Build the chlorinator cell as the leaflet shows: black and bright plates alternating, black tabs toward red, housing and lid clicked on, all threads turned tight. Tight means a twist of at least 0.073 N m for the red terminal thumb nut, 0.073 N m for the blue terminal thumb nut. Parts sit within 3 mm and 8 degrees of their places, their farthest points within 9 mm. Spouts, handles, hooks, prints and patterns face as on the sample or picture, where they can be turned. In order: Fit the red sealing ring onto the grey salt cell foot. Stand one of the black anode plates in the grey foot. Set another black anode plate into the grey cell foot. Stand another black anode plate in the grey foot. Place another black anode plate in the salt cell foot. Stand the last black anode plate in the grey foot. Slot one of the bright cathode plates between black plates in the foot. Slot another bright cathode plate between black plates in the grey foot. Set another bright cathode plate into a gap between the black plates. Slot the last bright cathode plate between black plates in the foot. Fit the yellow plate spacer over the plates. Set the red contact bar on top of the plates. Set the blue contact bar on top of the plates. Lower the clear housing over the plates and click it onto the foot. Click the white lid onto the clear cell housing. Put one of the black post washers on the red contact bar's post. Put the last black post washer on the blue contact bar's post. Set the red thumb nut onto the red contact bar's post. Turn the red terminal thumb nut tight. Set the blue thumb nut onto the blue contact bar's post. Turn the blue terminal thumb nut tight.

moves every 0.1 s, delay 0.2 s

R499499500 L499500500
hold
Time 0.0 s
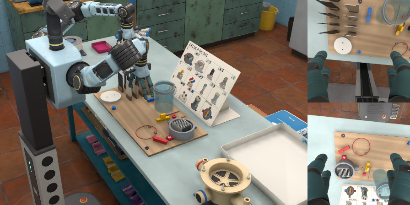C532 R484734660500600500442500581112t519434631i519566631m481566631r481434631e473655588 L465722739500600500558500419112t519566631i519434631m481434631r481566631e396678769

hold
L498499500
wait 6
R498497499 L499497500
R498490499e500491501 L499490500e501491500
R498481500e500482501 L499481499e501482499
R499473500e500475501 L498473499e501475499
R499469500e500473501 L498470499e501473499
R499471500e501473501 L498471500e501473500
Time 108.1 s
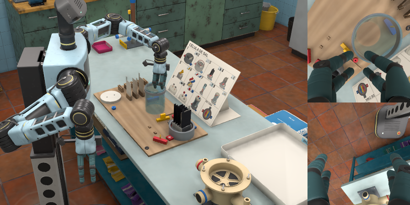C532 R443727518500600500491500600112t519434631i519566631m481566631r481434631e375704531 L505757714499600500530500595019t519517632i519483631m481483631r481517631e446691755

L453507557501533500500
L453508557500532500500
L455508554500531500500
L459508550500529500500
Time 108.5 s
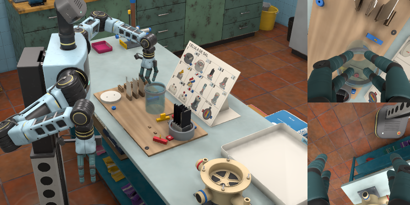C532 R443727518500600500491500600112t519434631i519566631m481566631r481434631e375704531 L491760732500600500562500579019t519517632i519483631m481483631r481517631e426691764

L465507542500525500500
L473506533500519500500
L482504522501513500500
hold
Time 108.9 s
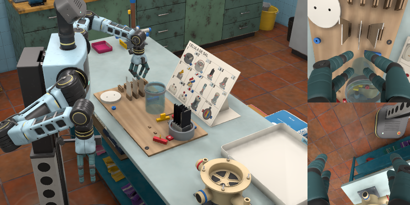C532 R443726518500600500491500600112t519434631i519566631m481566631r481434631e375704531 L479762747500600499582500557019t519517632i519483631m481483631r481517631e408690765

L496501505
hold
hold
hold
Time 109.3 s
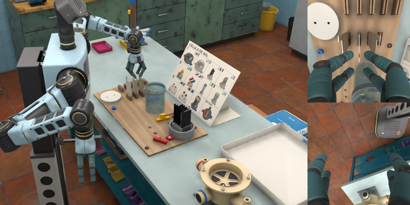C532 R443727518500600500491500600112t519434631i519566631m481566631r481434631e375704531 L475763751500600500587500549019t519517632i519483631m481483631r481517631e402689765

hold
hold
L500500499
L501500498
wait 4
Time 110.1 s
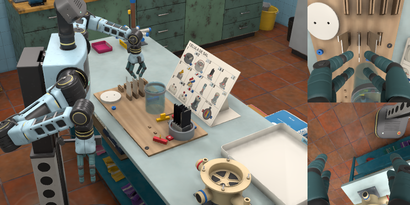C532 R443727518500600500491500600112t519434631i519566631m481566631r481434631e375704531 L476763751500600500587500549019t519517632i519483631m481483631r481517631e403689765

L500507500t500496499i500504499m500504499r500495499
L500515501499499501500t500492497i500510496m500510496r500489496
L500524501t500496499i500505499m500504499r500495499
L500529500t500494498i500509497m500509497r500492497
L500528500t500503502i500497502m500496502r500505502
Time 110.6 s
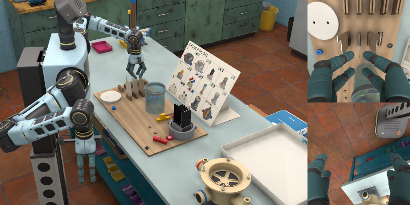C532 R443727518500600500491500600112t519434631i519566631m481566631r481434631e375704531 L476765751500600500587500550012t519514631i519486630m481486630r481513631e403689765

L500523500t500503501m500496502
L500514500r500506502
L499507500
hold
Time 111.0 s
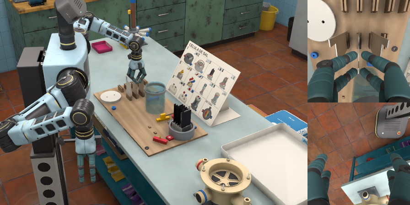C532 R443726518500600500491500600112t519434631i519566631m481566631r481434631e375704531 L476773751499600499586501550008t519513631i519489630m481488630r481512630e407690765

hold
hold
Lt500496500i500505500m500505500r500495500
hold
Lt500496500i500505500m500505500r500495500
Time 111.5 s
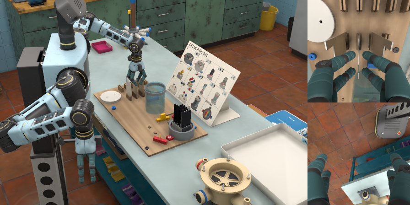C532 R443727518500600500491500600112t519434631i519566631m481566631r481434631e375704531 L476775751499600499586501550012t519514631i519486631m481486631r481514631e407691765

Lt500496500i500505500m500505500r500495500
Lt500496500i500505500m500505500r500495500
Lt500496500m500505500r500495500
Lt500497499i500506498m500505498r500495498
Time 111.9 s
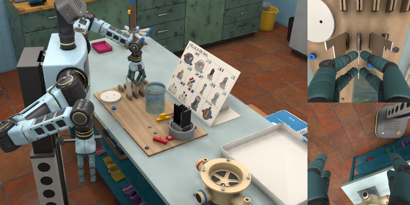C532 R443727518500600500491500600112t519434631i519566631m481566631r481434631e375704531 L476775751499600499586501550002t519510631i519491631m481491631r481509631e407691765

Lt500489494i500518490m500518490r500482490
Lt500482489i500529480m500528481r500472481
Lt500479487i500532477m500531477r500469477
L500498499r500469478
L500491499
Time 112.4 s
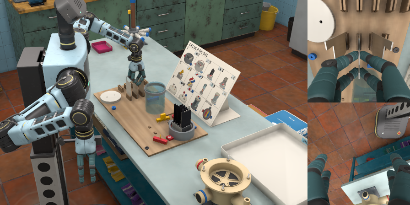C532 R443727518500600500491500600112t519434631i519566631m481566631r481434631e375704531 L476775751499600499586501550000t519506630i519495631m481495631r481505630e407691765

L500481500
L500469500
L501459498500499500500
L507450491500492500500
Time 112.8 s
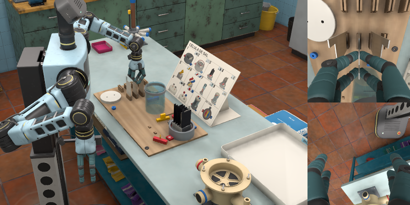C532 R443727518500600500491500600112t519434631i519566631m481566631r481434631e375704531 L476772751499600499586501550000t519506630i519495631m481495630r481505630e406690765

L513444482500484500500
L520440474501476500500
L524439469500472500500
L526439466500470500500
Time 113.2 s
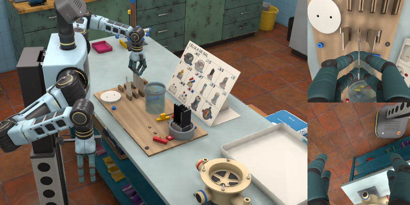C532 R443726518500600500491500600112t519434631i519566631m481566631r481434631e375704531 L478757748500600499581500558000t519506630i519495631m481495630r481505630e405689765

Re501500500 L528442463500469500500e541491498
L533457456500469500500
L539473449500469500500
L543486443500469500500
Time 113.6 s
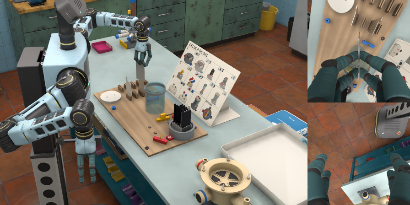C532 R443726518500600500491500600112t519434631i519566631m481566631r481434631e375704531 L487738738500600500558500581000t519506630i519495631m481495630r481505630e413688765

L545492441500469500500
L546495440500469500500
L545496439500469500500e563491467
L545496439500469499500
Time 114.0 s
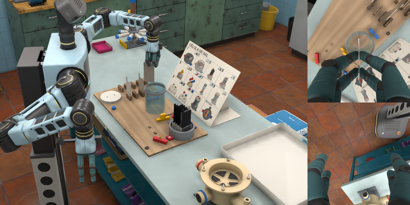C532 R443727518500600500491500600112t519434631i519566631m481566631r481434631e375704531 L500733721500600500528500596000t519506630i519495631m481495630r481505630e433685761

L545496439500469499500
L545496440500469499500
L545496440500469499500
L545496440500469499500
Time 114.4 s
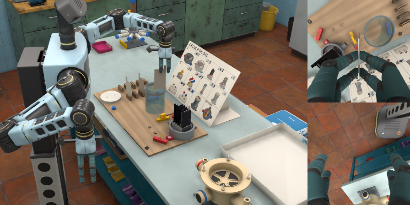C532 R443727518500600500491500600112t519434631i519566631m481566631r481434631e375704531 L515732702499600501495499600000t519506630i519495631m481495630r481505630e453682750

L544496440500469498500
L542497444500471498500
L538497449500474498500
L530497459499479499500
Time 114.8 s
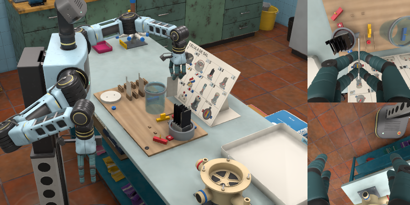C532 R443727517500600500491500600112t519434631i519566631m481566631r481434631e375704531 L529731683498600501462498593000t519506630i519495631m481495630r481505630e468681732

L522498470499484499500
L513499483
hold
hold
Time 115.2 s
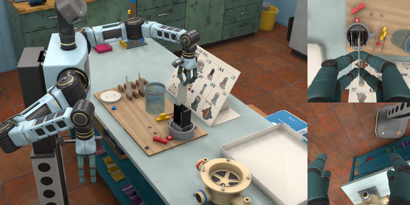C532 R443727517500600500491500600112t519434631i519566631m481566631r481434631e375704531 L539730670498600501442498582000t519506630i519495631m481495630r481505630e476680714

hold
L499499501500500499500t499481489i500532477
hold
hold
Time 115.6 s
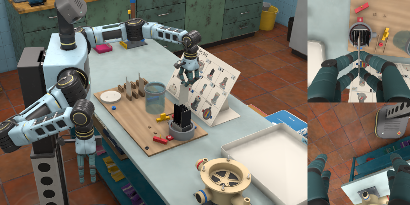C532 R443727518500600500491500600112t519434631i519566631m481566631r481434631e375704531 L540730669499600500440499580000t519506630i519495631m481495630r481505630e477681711

L500506500500500499500
L500514499
L500525499
L500534500
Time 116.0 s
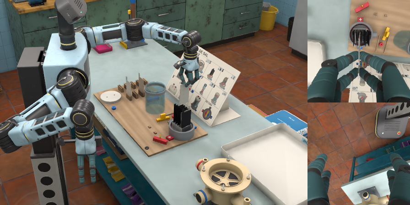C532 R443727517500600500491500600112t519434631i519566631m481566631r481434631e375704531 L541731668500600500440499580000t518506630i519495631m481495630r481505630e477681711

L499542500
L499547501
L498547501
L498543501
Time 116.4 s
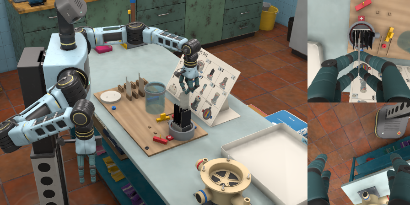C532 R443727517500600500491500600112t519434631i519566631m481566631r481434631e375704531 L541742668500600501440499580000t518506630i519495631m481495630r481505630e477685711

L498535501
L498526501
L499515501
hold
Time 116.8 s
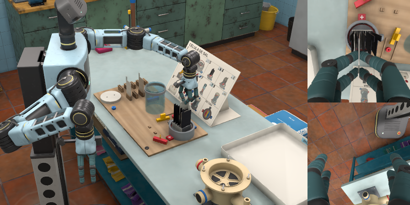C532 R443727517500600500491500600112t519434631i519566631m481566631r481434631e375704531 L541755668500600501440499580000t518506630i519495631m481495630r481505630e477691710

hold
hold
hold
hold
hold
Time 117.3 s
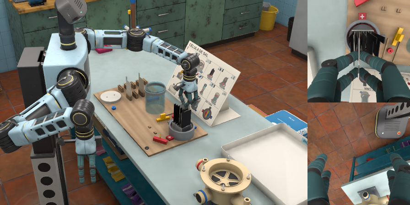C532 R443727517500600500491500600112t519434631i519566631m481566631r481434631e375704531 L541758668500600501440500580000t518506630i519495631m481495630r481505630e477693710

L498499502
hold
hold
L498499502
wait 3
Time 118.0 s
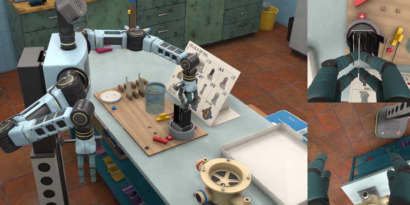C532 R443727517500600500491500600112t519434631i519566631m481566631r481434631e375704531 L541758668500600501440500580000t518506630i519495631m481495630r481505630e477693710

hold
L499501500500501500500
L499502500t500481489i499532476
L499503500
L499503501
L499504501
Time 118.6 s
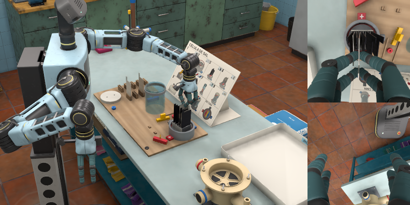C532 R443727517500600500491500600112t519434631i519566631m481566631r481434631e375704531 L541758668500600501441500581000t518506630i519495631m481495630r481505630e477694710

L498505501
L498506501
L498506501
L499506501
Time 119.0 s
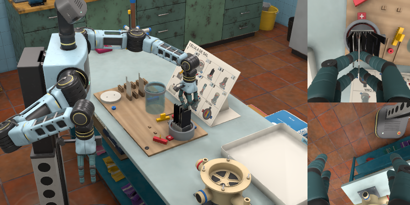C532 R443727517500600500491500600112t519434631i519566631m481566631r481434631e375704531 L541760668500600501441499581000t519506630i519495631m481495630r481505630e477694710

L499504501
Li499532476
L499501501i499532476
Li499532476
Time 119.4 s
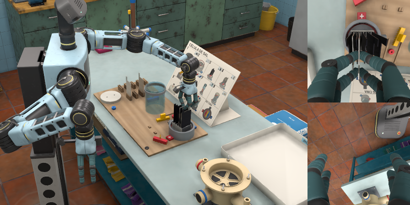C532 R443727517500600500491500600112t519434631i519566631m481566631r481434631e375704531 L541762668500600501441499581000t519506630i519495631m481495630r481505630e477695710

Li499532476
Li499532476
Li499532476
Lt500490496i499518490m500517491r500483491
Lt499500500i500499500m500499500r500499500
Lt500502500i500498500m500498500r500502500
Lt500504500i500496500m500496500r500504500
